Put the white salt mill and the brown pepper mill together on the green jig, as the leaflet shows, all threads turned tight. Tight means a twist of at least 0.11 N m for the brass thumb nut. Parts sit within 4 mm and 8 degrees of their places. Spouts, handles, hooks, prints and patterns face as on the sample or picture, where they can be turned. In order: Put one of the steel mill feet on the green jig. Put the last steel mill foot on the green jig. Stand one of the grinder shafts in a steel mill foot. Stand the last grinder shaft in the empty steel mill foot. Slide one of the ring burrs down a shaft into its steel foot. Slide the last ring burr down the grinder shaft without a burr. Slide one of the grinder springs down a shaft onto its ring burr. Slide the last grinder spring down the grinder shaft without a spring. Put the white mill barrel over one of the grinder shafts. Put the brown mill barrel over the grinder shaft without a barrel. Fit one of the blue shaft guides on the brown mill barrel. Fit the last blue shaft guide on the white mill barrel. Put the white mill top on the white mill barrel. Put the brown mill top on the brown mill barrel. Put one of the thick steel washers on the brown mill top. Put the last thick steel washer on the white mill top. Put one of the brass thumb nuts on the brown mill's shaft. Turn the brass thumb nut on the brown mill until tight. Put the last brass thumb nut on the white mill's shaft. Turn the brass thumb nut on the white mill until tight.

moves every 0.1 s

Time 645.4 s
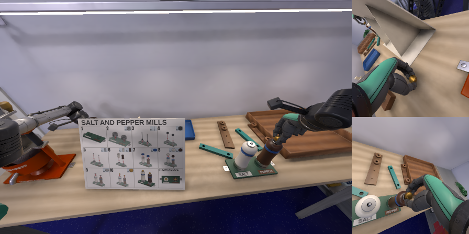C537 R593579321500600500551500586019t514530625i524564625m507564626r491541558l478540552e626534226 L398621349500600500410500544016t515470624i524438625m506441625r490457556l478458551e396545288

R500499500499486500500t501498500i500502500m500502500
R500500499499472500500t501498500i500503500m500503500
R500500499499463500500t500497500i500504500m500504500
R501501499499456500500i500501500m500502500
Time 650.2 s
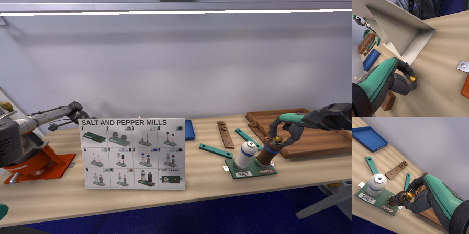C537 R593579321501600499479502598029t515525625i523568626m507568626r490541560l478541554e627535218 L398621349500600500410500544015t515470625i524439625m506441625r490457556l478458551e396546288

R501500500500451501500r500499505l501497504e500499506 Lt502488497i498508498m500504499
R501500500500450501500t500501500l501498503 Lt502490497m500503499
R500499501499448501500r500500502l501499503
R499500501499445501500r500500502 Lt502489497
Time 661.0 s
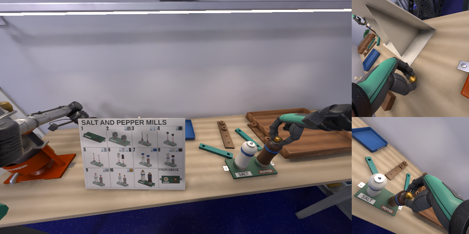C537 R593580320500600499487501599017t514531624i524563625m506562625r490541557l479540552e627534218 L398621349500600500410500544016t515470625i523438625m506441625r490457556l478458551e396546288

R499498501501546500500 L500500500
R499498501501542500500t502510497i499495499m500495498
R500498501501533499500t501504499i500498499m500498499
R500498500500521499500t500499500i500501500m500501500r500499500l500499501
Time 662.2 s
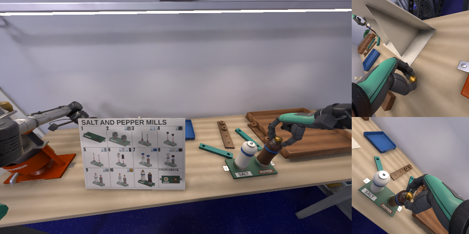C537 R593579321501600499463501593027t515526624i524567625m507568625r490540560l479540554e627533218 L398620349500600500410500544016t515470625i523438625m506441625r490457556l478458551e396545288

R501499500500450501500r500500505
R500500500499448501500r500500504l500499504
R500500501499446501500r500501503l500500502
R499500501499445501500r500500502
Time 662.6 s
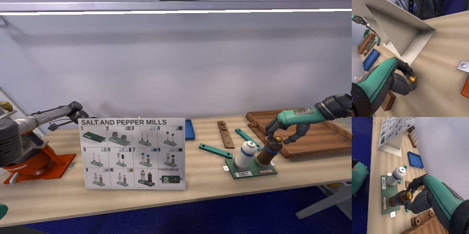C537 R593579321501600500409501541028t515526624i524568625m507568625r490540565l479539559e625534229 L398620349500600500410500544016t515470625i523438625m506441625r490457556l478458551e396545288

R499500501499444501500l500500501
R500500500499444500500r500500501e478499551
R500500500499446500500
R499499500499452500500
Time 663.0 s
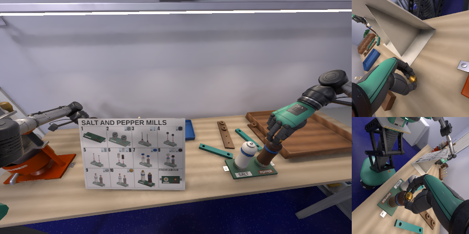C537 R593580321500600500404500472028t515526624i524568625m507568625r490540566l478539560e617535249 L398621349500600500410500544016t515470625i523438625m506441625r490457556l478458551e396546288

R499499499499461500500t500504500i500496500m500495500
R501499499499472499500 Lt502489497i499508497m500504498
R501499500499482498500t500504500i500496500m500494500 Lt502488497
Rt500504500i500496500m500495500
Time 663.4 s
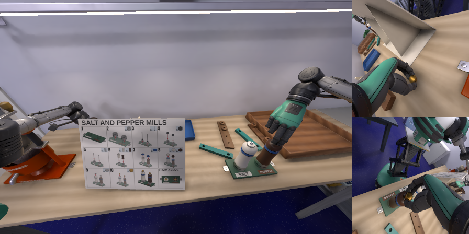C537 R593579321500600500425500434021t515529624i524564625m507564626r490540566l478539560e610535259 L398621349500600500410500544016t515470625i524439625m506441624r490457556l478458551e396546288

R500500500500498499500t500500499i499500500m500499499
R500500499500500500500t500505498i499499499m499497498r500500499l501500499
Rt501510497i499497499m499495497r500500497l501500497 Lt502489497i499507498m500503499
R500500500500503500500t501517495i499493498m499492497e502496497
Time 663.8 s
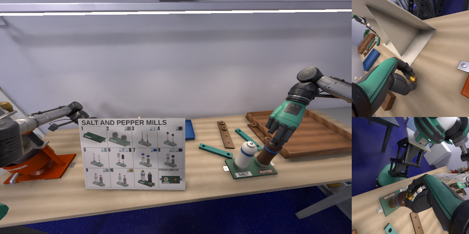C537 R593580321500600500426500433017t515531624i523562625m506563625r490540564l479539558e609535259 L398621349500600500410500544016t515470625i524438625m506441625r490457556l478458551e396546288

R500500500500509500500t502527490i499488496m500487494r500500497l501500497
R500500500500518499500t503530488i498486495m500484493r500500497l501500497
R500500500501530499500m499483493 Lm500504498
R501500500501541500500t503530487r500500497l500500498
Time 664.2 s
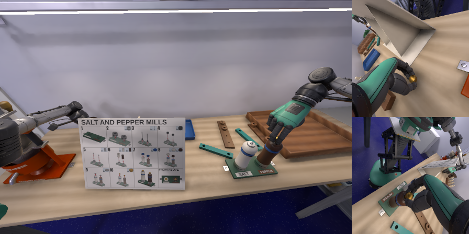C537 R593579321501600500408501461015t515532624i523561624m506562625r491540560l480539555e613534254 L398620349500600500410500544016t515470624i524438625m506441625r490457556l478458551e396545288

R501500499501550500500r500500497l500500498e525501458
R501501499501556500500t503529487l500501498 Lm500503499
R501501499502558500500
R500500499502557499500t503527489m501484493r499501499l500501499
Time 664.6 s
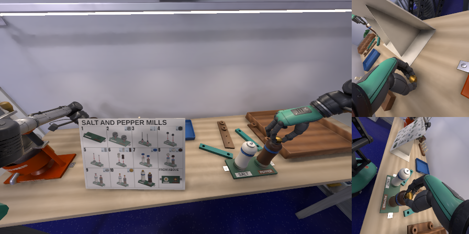C537 R593580321501600499405501530015t515533623i523561624m505562625r491540558l479540553e623535235 L398621349500600500410500544016t515470624i524438625m506441625r490457556l478458551e396546288

R500500499501555499500
R500500500501553500500
R500500500502551500500t503525490i499489496m499485493r500501499l500501499e505494471
R500500500502549500500t503523491i499490497m499486494
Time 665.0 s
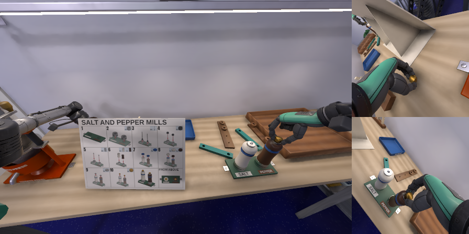C537 R593579321500600500461501592015t515532624i524561624m506563625r490541557l479541552e627533220 L398620349500600500410500544016t515470624i524438625m506441625r490457556l478458551e396545288

R499499500501542500500i499491497m499487494r500501499l500501499
R499499501501534500500t503522492i498491497r500501499 Lt501489497i498508497m500504498
R500499501501530500500t502521492r500502499 Lt501490498
R500499500500529500500
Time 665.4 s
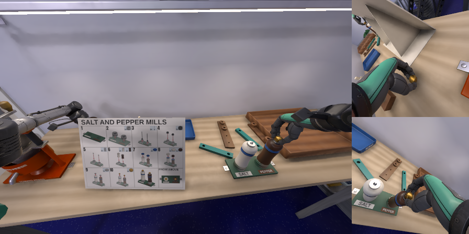C537 R593579321500600500511500599015t515532624i524561625m506563625r490543556l478541551e627533218 L398620349500600500410500544016t516470625i523438625m506441624r490457556l478458551e396545288

R499499500500528500500 Li499508498m500503499
R499499500500528499500t503523492i498490497m499486494
R499499500500525499500
R499499500500520500500
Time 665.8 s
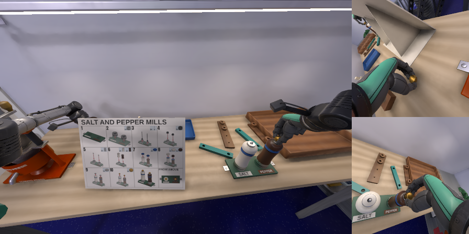C537 R593579320500600500547500588015t515532624i523561625m505563625r490543556l478541551e626533224 L398620349500600500410500544016t516470625i524438625m506441625r490457556l478458551e396545288

R500499500500513500500
Rt503522492m500487494
R500499500t502521492i499491496
Rt502520493m500488495
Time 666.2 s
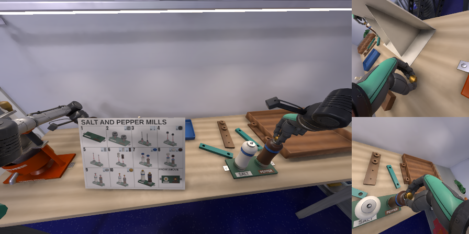C537 R593579320500600500554500584015t515532624i524561625m506563625r490543556l478541551e625533227 L398620349500600500410500544016t516470625i524438625m506441625r490457556l478458551e395545288

Rt502518494i499492497m500489495
Rt501508498i499496499m500495498
R500499500500499500500t500499500i499500501m499500500
R500499499500495500500i499501500m500501500
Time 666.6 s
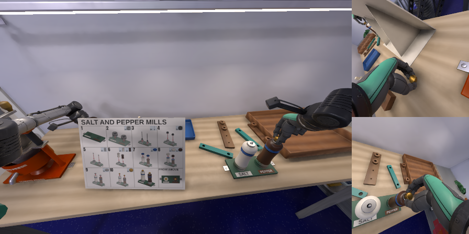C537 R593579321500600500553500585017t515531624i524562625m506563626r490543556l478541551e625533227 L398620349500600500410500544016t516470625i524438625m506441625r490457556l478458551e396545288

R501499499500488500500t500499500i500502500m500502500
R501500499500477500500t500499500i500502500m500502500 Lt500489497
R500500499499467500500t500497500i500504500m500504500e503499480
R500500500499459501500t500496500i500503500
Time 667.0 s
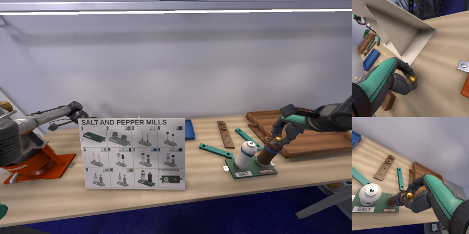C537 R593580320501600499517501599024t515528624i523566625m505567626r490543556l478541551e627533221 L398621349500600500410500544016t515470625i524438625m506441625r490457556l478458551e396546288

R501500500500455501500r500499501l500499501 Lt500490497
R501502500500453501500i500501500r500499502l501498503 Lt501490497
R501501500499452501500i500501500r500498506l501498505
R500500501499451501500m501500499r500499504 Li499507498
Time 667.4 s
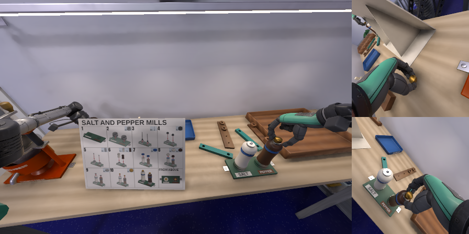C537 R593580320501600499458501591028t515526624i523567625m506568626r490542559l479539554e627534219 L398621349500600500410500544016t515470624i524439625m506441625r490457556l478458551e396546288

R500500501500448501500r500499507e496500528
R500500501500446501500l500500502
R500499501500445501500r500499503
R499500500499444501500r500500502l500500502
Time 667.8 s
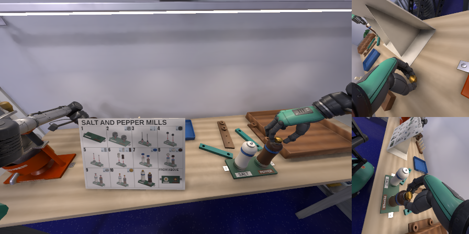C537 R593579321500600500403500526028t515525624i523568625m507568625r490540565l479539557e624535233 L398621349500600500410500544016t515470624i524438625m506441625r490457556l478458551e396545288

R499500500499444500500l500500502e479499551
R499500500499446500500
R499499500499451500500
R499500499499458499500t500503500i500498500m500497500l500500501
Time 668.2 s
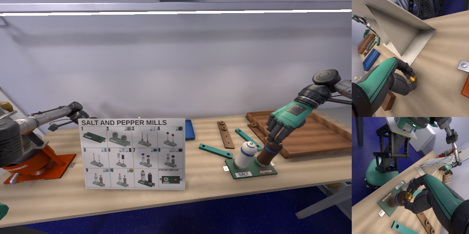C537 R593580321499600500412499453028t515525624i523568625m507568625r490541566l478539559e615535252 L398621349500600500410500544016t515470624i524438625m506440625r490457556l478458551e396546288

R500499499499469499500t500505500i500496500m500496500 Lt502489497i499508497
R500499500499480499500m500496500 Lt502490498
R500500500499491499500t500504500i500496500m500496500 Li499507498
Rt500499500i500496500m500496500
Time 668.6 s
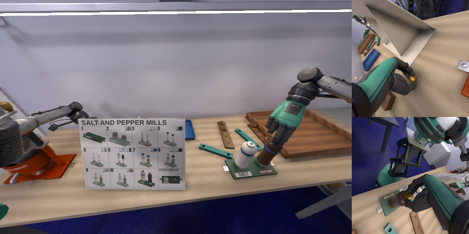C537 R593580321500600500426500433019t515529625i524564625m507563625r490541566l478539560e609535259 L398621349500600500410500544016t515470625i524438625m506441625r490457556l478458551e396546288

Rt500507498i500497499m500498499r500500499
Rt502520493i499492497m499493496r500500497l501500498
Rt503532487i498487495m499489494
Rt504531487i498485495m499487494r500500497l501501497
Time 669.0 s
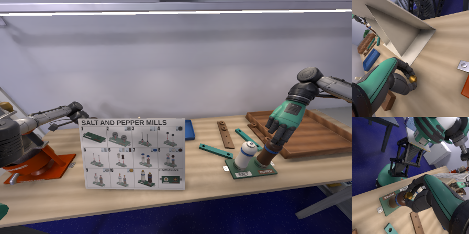C537 R593580321500600500426500433015t515533623i524563625m506562624r491540564l479539558e609535259 L398621349500600500410500544016t515470625i524438625m506441625r490457556l478458551e396546288

R500500499500504500500i497484494m500487494r500500497e503496497
R500500499500510500500l501500498
R500500500500518499500i497483494r499500497l500500498
R500500500501524500500l500500498 Lt502488496i498508497m500504498
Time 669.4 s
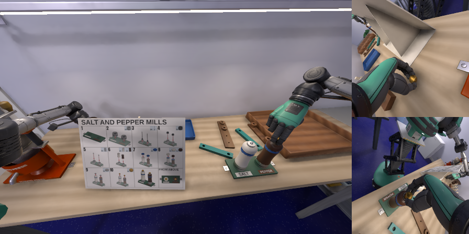C537 R593579321501600499415500448015t515533624i524563625m507562624r490540560l479540555e612534257 L398620349500600500410500544016t515470625i524438625m506440625r490457556l478458551e396545288

R501500500501526500500t503522492i498487496m499490497r500500497l500500498 Lt502489497
R501500499501527500500t503523491m499490496r500501497l500501498 Lm500503499
R500500500501528500500t504525490i497486495m499489496l500501498 Li499507498
R500501500500528500500t504527489i498485495m499488495l500501498e513499476
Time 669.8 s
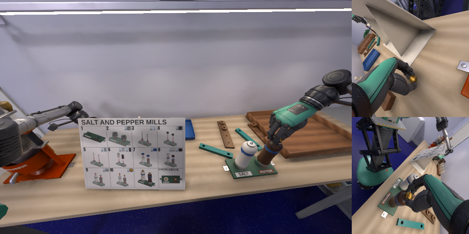C537 R593579321500600500401500486015t515533624i523563625m507562624r490541557l478541552e618535247 L398620349500600500410500544016t515470624i524438625m506440625r490457556l478458551e396545288

R500501500500527500500t504526489r500501499
R501501499501527500500r500501499l500501499
R501501499501527500500t504525490i497486495m499489495
R501501499501527500500 Li499508497m500504498
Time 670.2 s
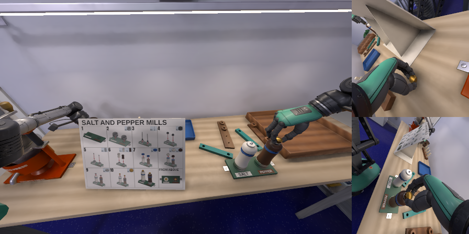C537 R593579321500600500403500526015t515533624i524563625m506562624r490542556l478542551e623535237 L398621349500600500410500544016t515470624i524438625m506440625r490457556l478458551e396546288

R500501500501527499500
R500501500500527499500
R500500500500527500500 Li498507498
R500500500501527500500
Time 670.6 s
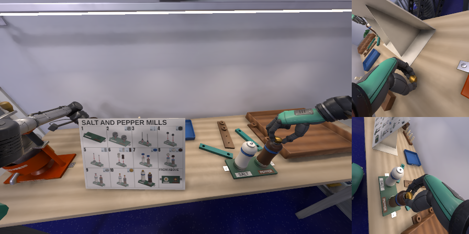C537 R593579321500600499421500562015t515533624i523563625m506561624r490542556l478542551e625535227 L398621349500600500410500544016t516470624i524438625m507441625r490457556l478458551e396546288

R500500500501527500500e504495480
R500500500500528500500
R500500500500528499500t504518494i499489497m500493498r499501499
R500500500500527499500
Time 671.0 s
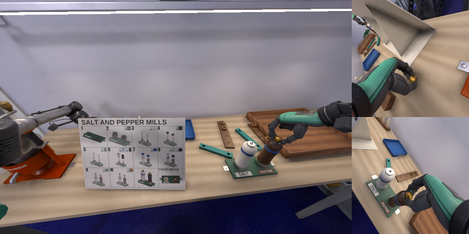C537 R593579321500600500452501588015t515532624i524563625m506562624r490543556l478542551e627533220 L398620349500600500410500544016t516470624i523438625m507441625r490457556l478458551e396545288

R500500500501527500500
R500500500501528500500t503517494m500494497
R500500500500528500500
R500500500500528500500
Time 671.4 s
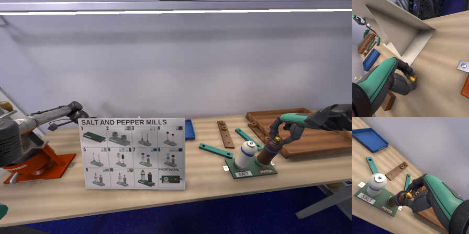C537 R593579321500600500486500599016t515532624i524563625m506562624r489543556l478542551e627533217 L398620349500600500410500544016t516470624i523438625m507441625r490457556l478458551e396545288

R500500500500528500500t503520493i498488496m500493497
R500500500500527500500t503522492i498487495m500492497
R500499500500527500500m500491497
R500499500500528499500t503523491m500491496e498495516
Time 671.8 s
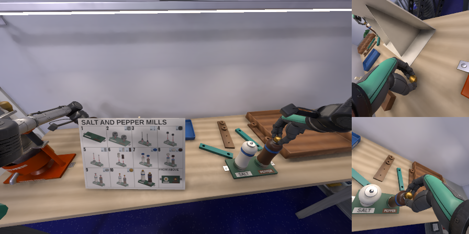C537 R593580320500600500531500595015t515532624i524563625m506562625r489543556l478542551e627533220 L398620349500600500410500544016t516470624i523438625m507441625r490457556l478458551e396545288

R500499500500525499500t504524491i497487495
R499499500500520500500i497486495m499490496
R499499499500513500500
hold
